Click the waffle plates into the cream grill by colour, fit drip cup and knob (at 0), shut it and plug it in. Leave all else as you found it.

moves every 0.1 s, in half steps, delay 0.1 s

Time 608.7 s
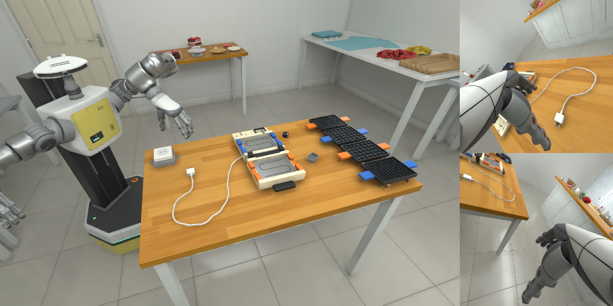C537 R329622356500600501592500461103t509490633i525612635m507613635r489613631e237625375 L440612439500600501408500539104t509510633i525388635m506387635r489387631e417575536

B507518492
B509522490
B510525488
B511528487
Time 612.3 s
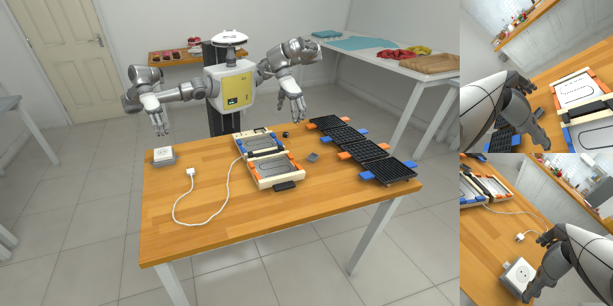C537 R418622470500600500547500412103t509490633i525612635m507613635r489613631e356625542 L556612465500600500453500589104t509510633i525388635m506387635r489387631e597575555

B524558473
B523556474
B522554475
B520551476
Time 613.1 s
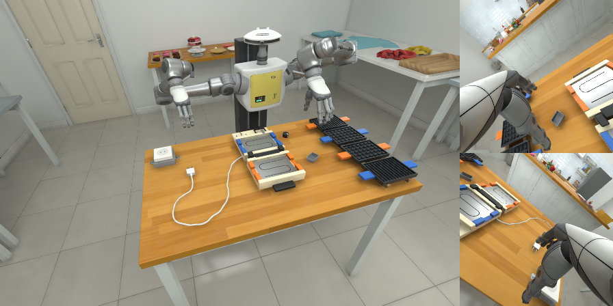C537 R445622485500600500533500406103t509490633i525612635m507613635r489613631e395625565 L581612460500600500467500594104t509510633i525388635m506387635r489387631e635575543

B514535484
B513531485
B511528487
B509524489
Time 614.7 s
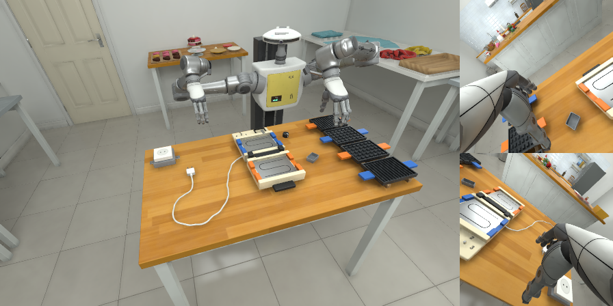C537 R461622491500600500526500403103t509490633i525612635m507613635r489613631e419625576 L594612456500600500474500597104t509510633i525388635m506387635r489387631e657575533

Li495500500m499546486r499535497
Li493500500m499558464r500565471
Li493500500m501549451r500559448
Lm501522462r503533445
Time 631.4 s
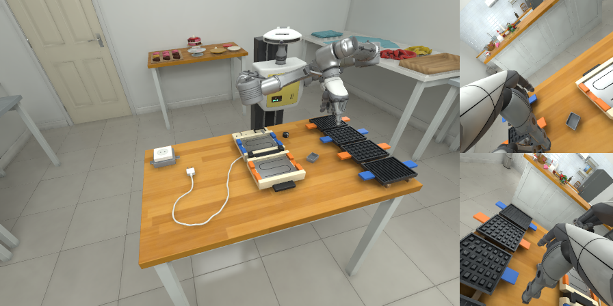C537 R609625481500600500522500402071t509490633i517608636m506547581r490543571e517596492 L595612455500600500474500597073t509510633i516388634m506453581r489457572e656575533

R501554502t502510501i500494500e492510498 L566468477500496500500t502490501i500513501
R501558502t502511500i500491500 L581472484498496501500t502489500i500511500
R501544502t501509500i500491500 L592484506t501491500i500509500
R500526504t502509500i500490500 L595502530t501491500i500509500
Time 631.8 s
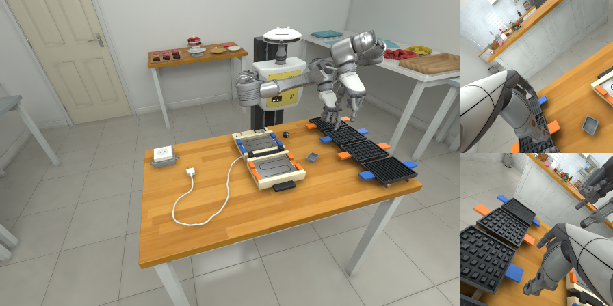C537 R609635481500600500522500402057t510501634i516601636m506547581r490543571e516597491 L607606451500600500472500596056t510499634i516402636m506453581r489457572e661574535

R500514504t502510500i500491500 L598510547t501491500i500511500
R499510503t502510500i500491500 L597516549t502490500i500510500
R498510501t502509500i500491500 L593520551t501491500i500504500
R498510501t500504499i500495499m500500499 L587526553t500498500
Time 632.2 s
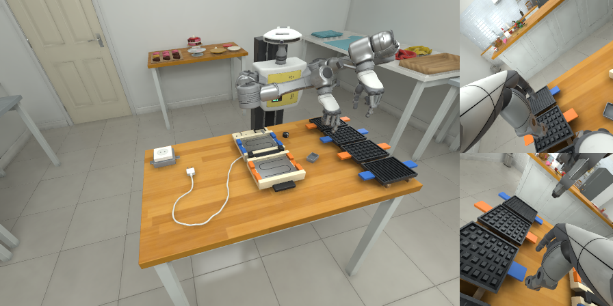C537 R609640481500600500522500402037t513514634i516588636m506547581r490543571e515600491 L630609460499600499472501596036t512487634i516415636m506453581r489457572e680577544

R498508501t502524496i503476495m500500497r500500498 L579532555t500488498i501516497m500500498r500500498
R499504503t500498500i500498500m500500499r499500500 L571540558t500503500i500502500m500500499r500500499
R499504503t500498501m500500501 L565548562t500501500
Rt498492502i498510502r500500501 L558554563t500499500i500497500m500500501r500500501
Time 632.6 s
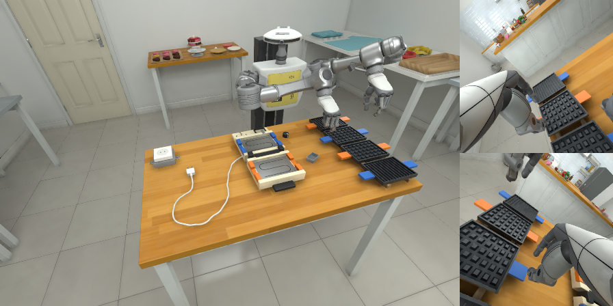C537 R609642481500600500522500402020t514525633i518575635m507547579r489543570e515601490 L646617471500600499472501596028t513481634i517422635m507453579r489457570e697581557

R498500501t499498500i499504500m500500501 L552560564t501498500i500497500
L546566566i500499500
L543570568
L540570567
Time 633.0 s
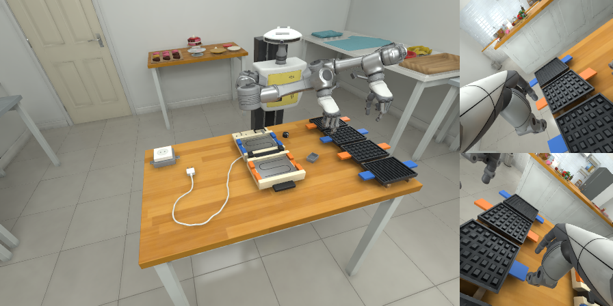C537 R609642481500600500522500402029t513519634i516582635m507547580r489543571e515602490 L656629483500600499472501596029t513481634i517418635m507453580r489457571e709587571

L532560558
L523544542
L512522523
hold
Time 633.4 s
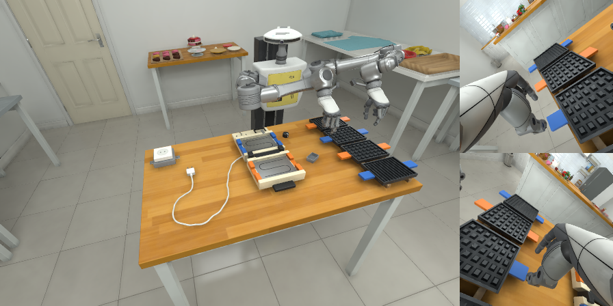C537 R609642481500600500522500402029t513519634i516582635m507547580r489543571e515602490 L664642495500600499472501596030t513481634i516418635m507453580r489457571e717592584

hold
hold
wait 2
R497498502 L495496503
hold
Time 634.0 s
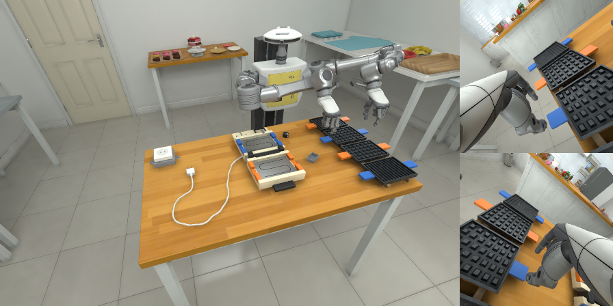C537 R609642481500600500522500402029t513519634i516582635m507547580r489543571e515602490 L665642495500600500472500596030t513481634i516418635m507453580r489457571e717592585

L497496502
hold
hold
R495516503 L495516508500498500500
R492538507500498500500 L491536512
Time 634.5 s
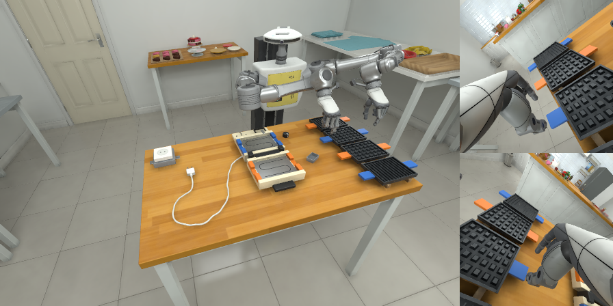C537 R609642481500600500522500402029t513519634i516582635m507547580r489543571e515602490 L664642496500600500472500596030t513481634i516418635m507453580r489457571e717592584

R491556508 L488554512500498500500
R493562509500498500500t500502500i500498500 L490562511t500499500i500502500
R496556505t501506500i500495500 L494556506t501495500i500505500
R498542504t501509500i500491500 L498542504t501492500i499508500e499512491
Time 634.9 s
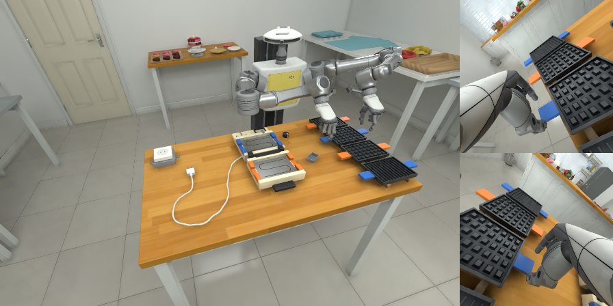C537 R608653482500600500523500403029t513519634i516582635m507547580r489543571e514608489 L663653498499600500471500596030t513481634i517418635m507453580r489457571e718596584

R498522504t502511500i500489500 L497520502t502490500i500511500
R497506502t500501500i500497500 L497504502t502490500i500507500
Rt501512497i502487496m500500498r500500499 Lt500501500i500502500
Rt503530489i505469488m500500496r500500497 Lt501484495i503519494m500500499r500500498
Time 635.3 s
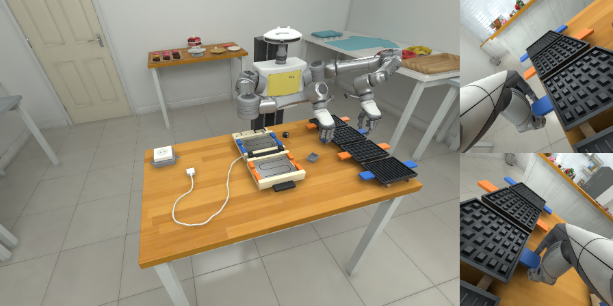C537 R608658483500600500523500403018t515527634i516575636m507547580r489543571e514612489 L663658498499600500471500596019t514474634i516425636m507453580r489457571e718597583

Rt506546479i508456478 Lt503467488i506536485m500500496r500500497
Rt505545479i507457478m500500497r500500497 Lt506453478i509546475r500500497
Rt506546478i508455477m500500497r500500497 Lt506454478m500500497r500500497
Rt506545479m500500497r500500497 Lt506453478i509545476m500500497r500500497
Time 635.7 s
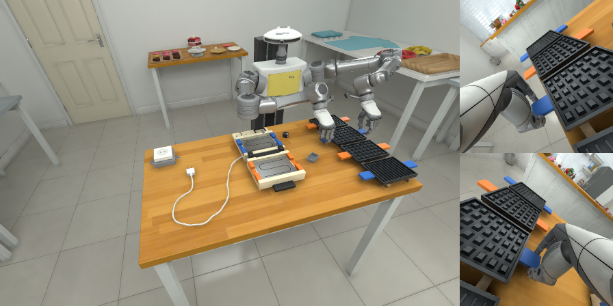C537 R608659483500600500523500403015t515528633i517574635m507547577r489543568e514612489 L663659498499600500471500596017t515473634i516428635m507453578r489457569e718597583

Rt505544479m500500497r500500497 Lt506454478m500500497r500500497
Rt505544479i508453476m500500497r500501497 Lt505456479i509548475m500500497r500500497
Rt505544479m500500497r500501497 Lt505456479m500500497r500499497
Rt505544479m500500497r500501497 Lt505457479m500500497r500499497
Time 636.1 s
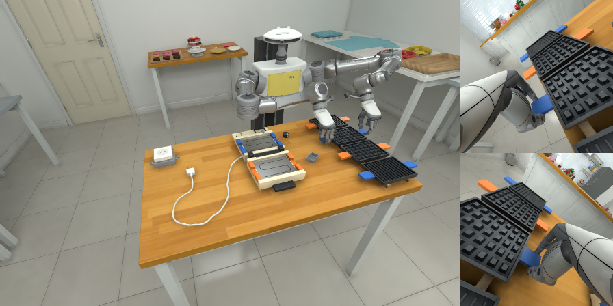C537 R607659483500600500523500403015t515530633i516575635m507547573r489544564e514612489 L663658498499600500471500596015t515470633i517425635m507453573r489457565e718597583

R498496501t505544479m500500497 L498496501t505457479m500500497r500499497
R499482503t505544479m500501498r500501498 L498482501t505457479m500500497
R498462501t505544479m500501498e498476501 L497462502t505457480m500499497r500499498
R496444500t505543479m500501499r500502499e498462504 L494444501t505457480
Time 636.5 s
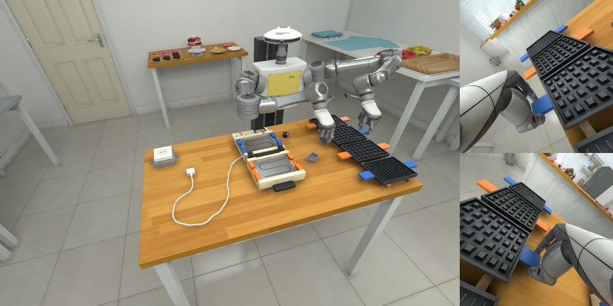C537 R607658483500600500523500403015t515530633i517575635m507547569r489545562e514612489 L663658498499600500471500596015t515470633i517425635m507453570r489455562e718597583

R491434496t505543479m500501499 L489434502t505457480m500499499r499498499
R479442480t505543479 L476442498t505457479
R464456463t505543479 L459456494t505457479
R446476444t505543479 L439476492t505458480i509550474
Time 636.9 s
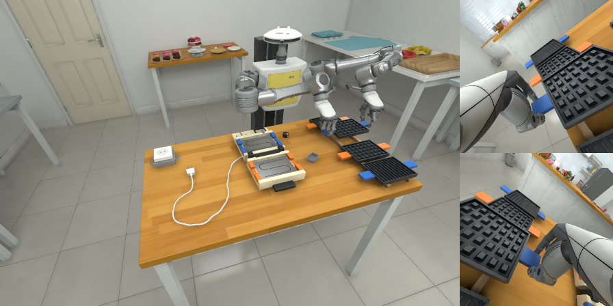C537 R606646481500600500523500403015t515530633i517575635m507549568r489547560e511604490 L661646498499600499471500596015t515470633i516425635m507452568r489453560e717593583

R433488430t505543479 L428488492t504459481
R424496424t505544479 L420494491t503462482i510554473
R417498424t505544479e423506516 L419498493502500499500t502466483i511557471
R413498428t506544479e421504519 L416498492t502468484
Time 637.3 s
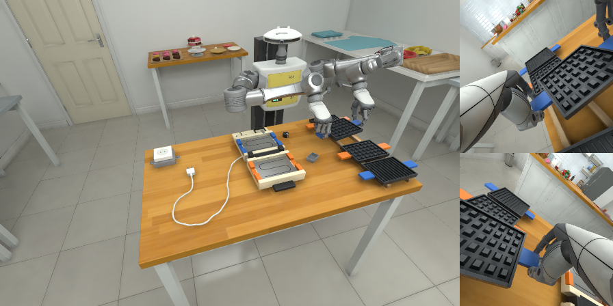C537 R594643468500600501524501403016t515529633i519574635m507549568r489547560e498604492 L646643495499600499470500595012t517463632i515418635m507452568r488453560e710590571

R407498434t506545478e424506522 L414500493t501469485
R401498443498504501500t506545478i505454476e422506525 L413500494t503466482i510558475
R395498449t506545478e421502531 L411500495500500500500t503468483i510560475
R388498457t506546478 L408500494t503470483
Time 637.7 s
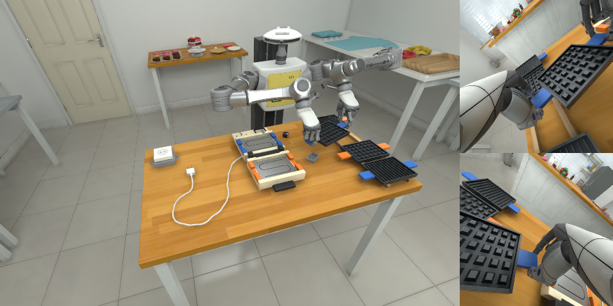C537 R578643456500600501525501403017t515528634i520574635m507549568r489547560e483605496 L627642492499600500470500595010t517458630i515412635m507452568r488453560e699588555

R386498465t506546478i505455477 L405500494t502473484
R393498480t506547478 L397498491t500485492i507538481
R395498492498502501500t505544479i507454477 L397500487t500482491i507535480
R400498504t505543479 L404502487t496521508i498490503m500501513r501503511
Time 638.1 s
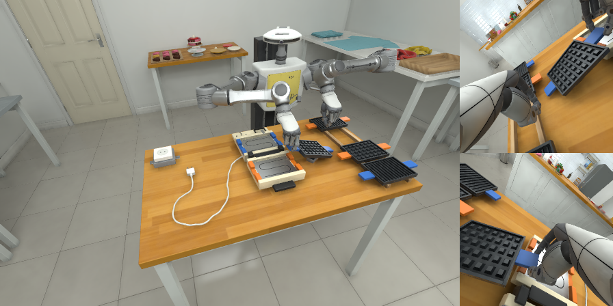C537 R558643449500600500524500403016t515530633i516575634m507549568r489547560e465605505 L609642491500600500470500595000t520446625i518440632m507452568r488453560e682587541

R437496507t505543479i509453476 L439500495t494528507i498491503
Rt505543479i508453476 Lt494535507
R504498502t504543479 L504498502t495526502
Rt504543479
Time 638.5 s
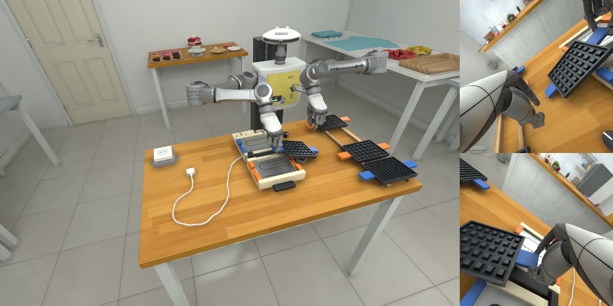C537 R541642449500600500524500403016t515530633i516575634m507549568r489547560e455604513 L593643489500600500470500595014t515473634i517433635m507453580r489456571e670586534

Rt504543479 Lt499504499
Rt504543479 Lt501497500
Rt504543479 Lt501492500
Rt503543479 Lt502490500
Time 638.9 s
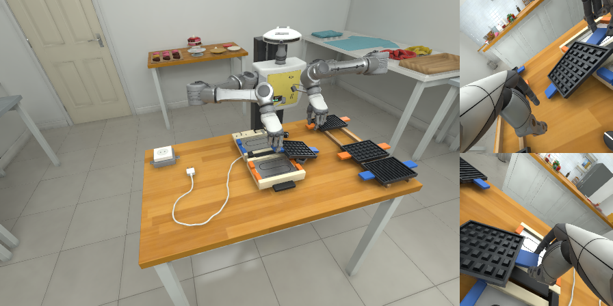C537 R541643449500600500524500403016t515530633i517575634m507549568r489547560e455604513 L593643488499600500470500595026t513485634i516432636m507453580r489456571e670586534

Rt503543479i508452476 Lt502489500
Rt503543479 Lt502489500
Rt503543479 Lt501490498i502511497m500500499
Rt503543480 Lt502474491i505527488m500500496r500500497
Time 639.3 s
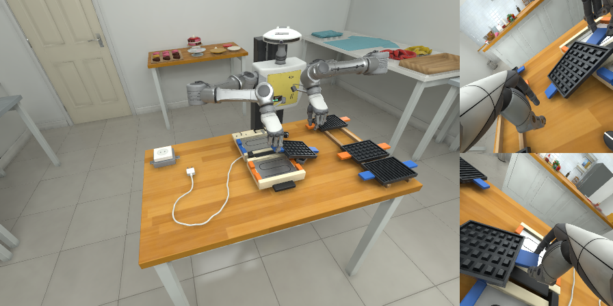C537 R541643449499600500523500403016t515530633i517575635m507549568r489547560e455604513 L593643488499600500470500595016t514474634i516432636m507453580r489456571e670586534

Rt503543480 L502500496499500503500t502475490i505527488m500500497
Rt502543479 L506506483499498510500t499492497i500504497m500500499r500500499
Rt502543479 L512512465497496518500t497513503i497479505m500500502r500500502
Rt502543479 L516518449495492526500t496523504i497469506
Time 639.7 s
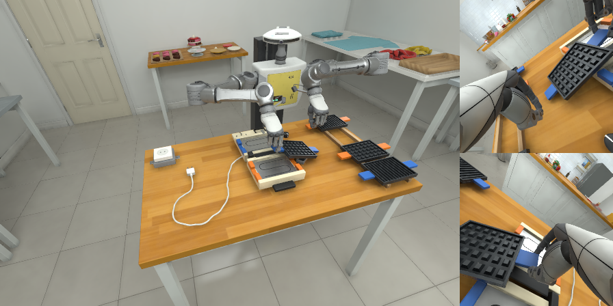C537 R541643449500600500523500403016t515530633i517575635m507549568r489547560e455604513 L593643487497600499470499595000t517459630i520448630m507453577r489456568e672587534

Rt502543479 L517522439495492531500m500500502r500500502
Rt501543479 L515526440495492531500
Rt501543479 L510530447493494527500
Rt501543479 L504536463493496520500t500501500
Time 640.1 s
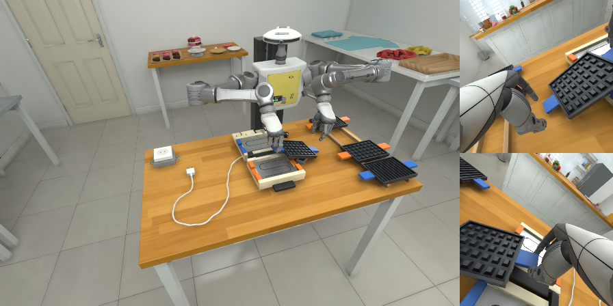C537 R541643449499600500523500403016t515530633i517575635m507549568r489547560e455604513 L595648475477597497465495594029t513481634i517418636m507453580r489456571e678597535

Rt501543479 L497542479497496514500
Rt501543479 L490544492t500499500
Rt500543479i507452475 L489542497t501495500i500504500
Rt500543479 L490534499t501492500i499507500
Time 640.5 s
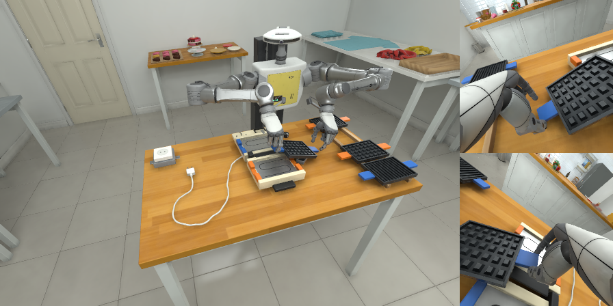C537 R541643449499600500524500403016t515530633i517575635m507549568r489547560e455604513 L594657468467594494463493593031t513482634i517417636m507453580r489456571e680606534

Rt500543479 L494524501t502490500i500510500
Rt500542479 Lt501496500i500508500
Rt500542479 Lt500502500i500507500
Rt500542479 L501498502t500495499i500507498
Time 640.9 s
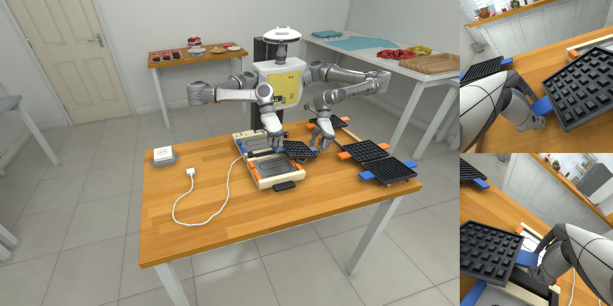C537 R541643449499600500523500403015t515530633i518575635m507549568r489547560e455604513 L593662468467594494463494593020t514475635i516425636m507453580r489456571e679609533

Rt499542480 Lt503474493i504524492m500500498r500500498
Rt499542480 Lt505455482i507538482m500500496r500500497
Rt499542480i506451475 Lt507449476i509544476r500500497
Rt499542480 Lt506451477m500500497r500500497
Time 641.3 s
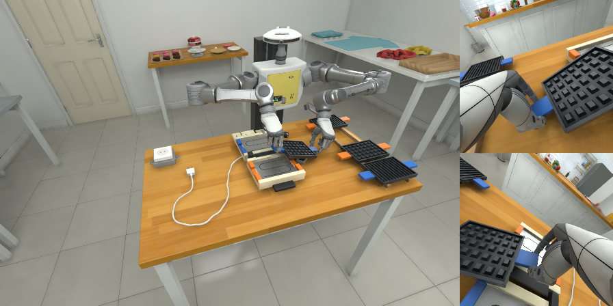C537 R541643449499600500523500403015t515531633i518576635m507549568r489547560e455604513 L593662468467594494463494593018t514474634i517429635m507452578r489456570e679609533

Rt499541480 Lt507451477i509545475m500500497r500500497
R502496503t498541480 Lt506453477m500500497r500500497
Rt498541480 Lt506453478i509547475m500500497r500500497
Rt498541480 L501498502500500500500t506454478m500500497r500499497
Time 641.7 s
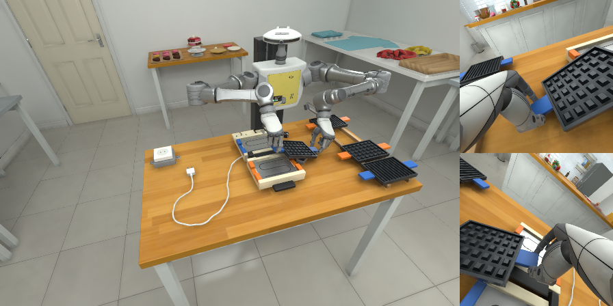C537 R541643449499600500523500403015t515531633i518576635m507549568r489547560e455604513 L593662468467594494463494593016t515472634i516427635m507452574r489456566e679609533

Rt498541480 Lt506454478m500500497r500499497
Rt498541480 L501492502501500497500t506454478i509548474m500500497r500499497
Rt498541480 L504480502502500492500t506454478m500500497
Rt497541480 L508468502503500486500t506454478m500499497r500499498
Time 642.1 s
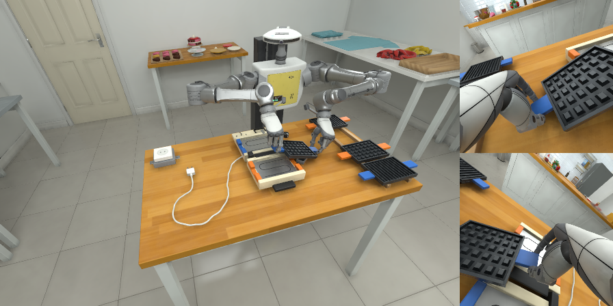C537 R541643449499600500523500403015t515531633i518576635m507549568r489547560e455604513 L593662468467594494464494593016t515472634i517427635m507452571r489455563e679608533

Rt497541480 L508456502507500480500t506454478
R494496506t497541480 L502448503507502477500t506454478r499498499
R479498512t497541480 L485442506508502474500t506454478
R462498523500500500500t497541480i506450474 L464444514508504474500t506454478
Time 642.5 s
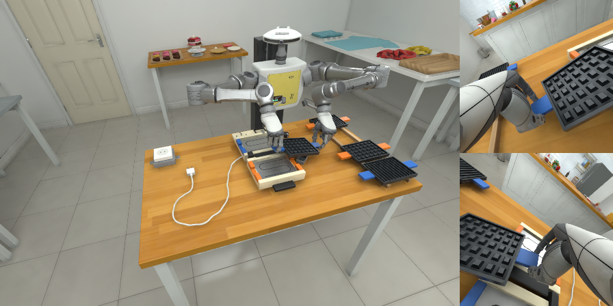C537 R541643449499600500523500403015t515531633i518576635m507549568r489547560e454604514 L594654468480598498464495593016t515472634i517427635m507451568r489454560e674600532

R442498532497502499500t497541480 L443452522505504476500t506454478
R432496538497502499500t496541480 L433462528501504483500t506454478
R429498540497502499500t496541481 L428474531500504488500t506454478
R429498537t496540481 L428486531t506454478
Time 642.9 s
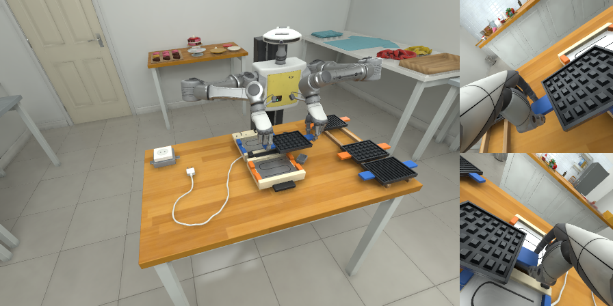C537 R531643454500600499521499402015t515531633i518576635m507549568r489547560e445602524 L587646471495600502466497594016t515472634i517427635m507451568r488453560e659590528

R429498537500502500500t496540481 L430494530498502497500t506454478
R429500537t496541481 L431498529499504498500t506454478
R434502537498502501500t496540481 L434502530t506454478
R441506533t496540481 L441508526498502501500t506454478
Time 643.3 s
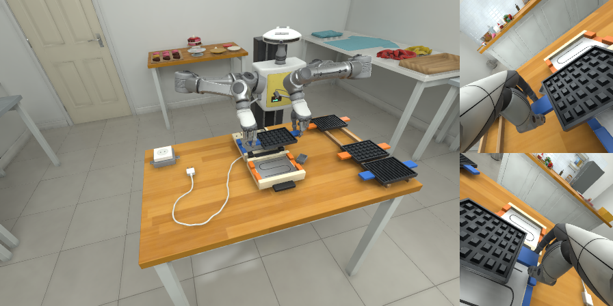C537 R514643462501600498519497402015t515531633i518576635m507549568r489547560e435597540 L570644478500600501469499595016t515472634i517427635m507451568r488453560e646587525

R449512528t496540481 L451514522497502499500t506454478
R458518523500500500500t496540481 L457518521497502499500t506454478
R462522523498502501500t495540481 L462522518t506454478
R470520520t495540481 L470518516t506454478
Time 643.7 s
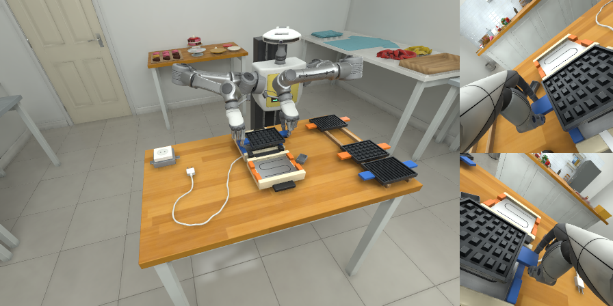C537 R503646468501600496518496402015t515531633i518576635m507549568r489547560e430592554 L559647483501600500470500595016t515472634i517427635m507451568r488453560e636587524

R484510512t495540481 L485510509t506454478
Rt495540481 L498500504498500501500t506454478
Rt495540481 Lt506454478
Rt495540481 L501496502t506454478
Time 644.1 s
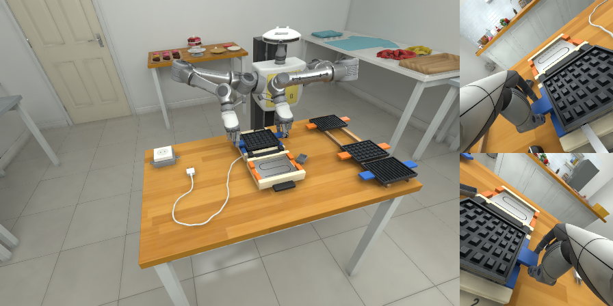C537 R498649470501600496517496402015t515531633i518576635m507549568r489547560e429590560 L554650485501600500470500596016t515472634i517427635m507451568r488453560e633589523

Rt495540481 L499498503t506454478
R501502502t494540481 L498502501t505454478
R501508502t494540481 L500508500t505454478
R503512501t494540481 L500514500t505454478
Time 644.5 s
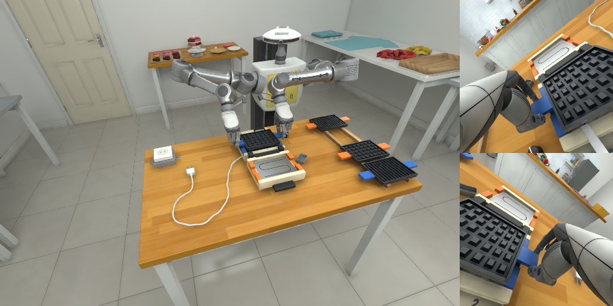C537 R498650470500600496517496401015t515531633i518576635m507549568r489547560e429590559 L554650485500600499471501596016t515472634i517427635m507451568r488453560e632589523

R504514502t494540481 L501516502t505454478
R502516503t494540481 L501514502t505454478
R502516503t494540481 L501514502t505454478
R502514503t494540481 L501514502t505454478
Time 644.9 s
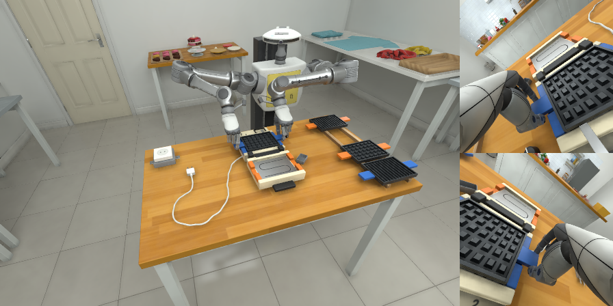C537 R498653470500600496517496402015t515531633i518576635m507549568r489547560e429591559 L554654485500600499471501596016t515472634i517427635m507451568r488453560e632591523

R501512502t494540481 L501512502t505454478
R501516502500498500500t494540481 L501516502t505454478
R503520501t494540481 L500520500t505455478
Rt494540481 Lt505456479
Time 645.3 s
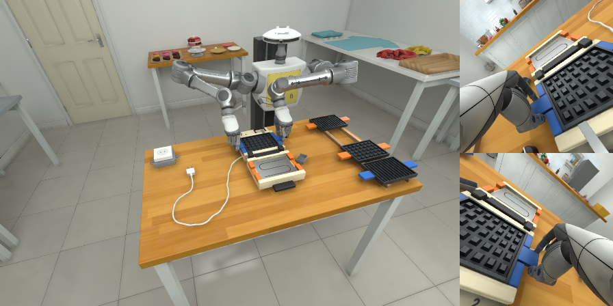C537 R498655470501600495517495402015t516531633i518576635m507549568r489547560e429591558 L554655485500600499471501596016t515471633i517426635m507451568r488453560e632592522

Rt505542479i506452477 Lt506455478i509549475
Rt505542479 L502516499t506455478
Rt505542479 Lt506455478
R502514499t505542479 L502514499t506455478
R502508499t505542479 L502508499t506455478
R500502500t505542479 L502502499t506455478e499508498
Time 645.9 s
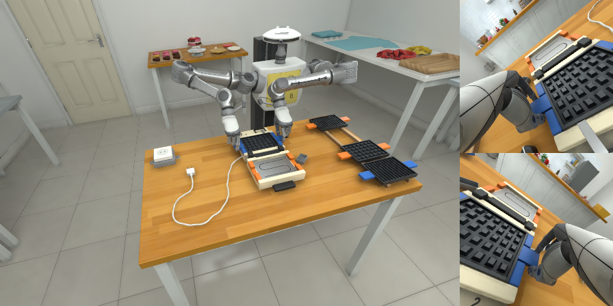C537 R498655470501600495518495402015t516532633i517576634m507549568r489547560e429591558 L554655485500600499471501596016t515470633i516425635m507451568r488453560e632592522

R500496500t505542479 L502498499t506455478
R503494501t505542479 L502494499t506455478
R503494501t505542479 Lt506455478i509548476
Rt505543479 Lt506455478
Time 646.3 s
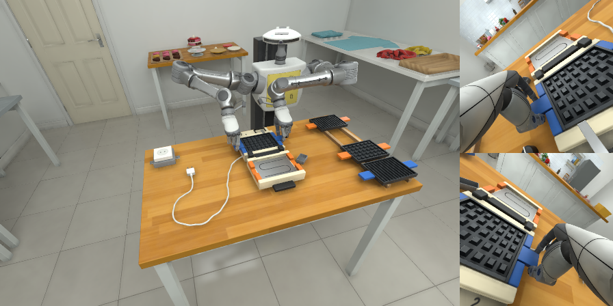C537 R498655470501600496518496402015t515531633i517576634m507549568r489547560e429591559 L554655485500600499471501596016t515471633i516426635m507451568r488453560e632592522

Rt505543479 Lt506455478
Rt505543479 Lt506455478
Rt503528490i504469490 Lt503471490i505531489
Rt500505499i500494499 Lt501495499i501506499
Rt500499500i500501500 Lt500501500i500499500
hold
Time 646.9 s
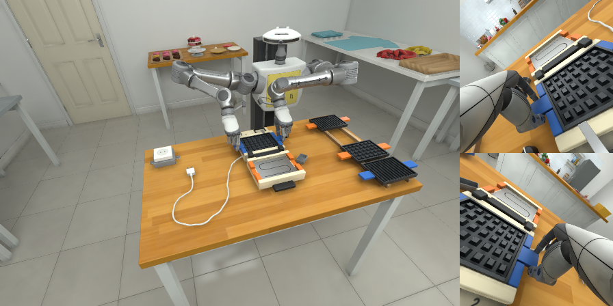C537 R498654470501600496518496402016t515530633i518576635m507549568r489547560e429591559 L554655485500600499471501596017t515472634i517426635m507451568r488453560e632592522

Ri500501500 Li499498500
Rt500501500i500501500 Lt500499499
R501490502t500498499i500504500 L501490502t500502499i500495500m500500501
R501472502t499492500i499508500m500499505r500498505 L501472502t499508500i500492500m500501506r500502505
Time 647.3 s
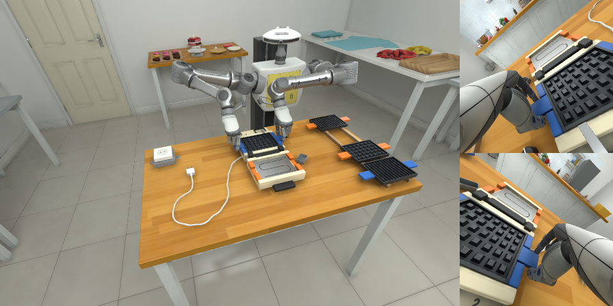C537 R498654470500600496518496402019t515528633i517578635m507549568r489547560e429591558 L554655485500600499470501596021t514474634i516424635m507451568r488453560e632592522

R501454502t498490500i499506500m500498508 L505452501t499508500i500493500m500502508r501503507
R507438503t499493501m500499509r500499506 L513436502t499505501i500497501m500502508r501503507
R519438500500496500500m500500507r500499506 L530438499i500499500m500500506r500501506
R538456494500490500500i500499501m500500505r500499505 L557456494i500501500m499500504r500501504
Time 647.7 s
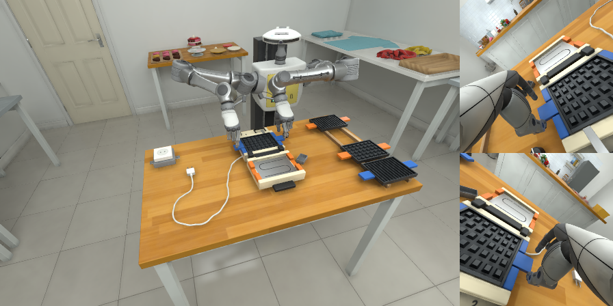C537 R499646470501600496518495402031t513519633i517585635m507547575r489545565e429590560 L555646484500600499470501596031t513482633i516416635m507453575r489456566e633587524

R554478489500486500500r500499504 L582478489t500499500m499499503r500500503
R564494485501482502500i500498500 L598494486
R567500488501480502500i500498500e520518437 L606500486m500500501r500500501
R568500490500480500500e523518437 L606500486
